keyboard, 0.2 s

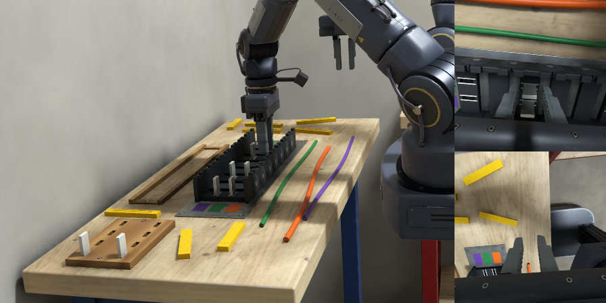R 268 249 1719, 0 100 0, 95 0 -31, 20. L 53 381 1497, 0 100 0, -30 0 -95, 34. Base. Camera 421, -2 25 97, 100 8 0

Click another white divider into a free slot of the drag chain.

L> a2 r24 s4
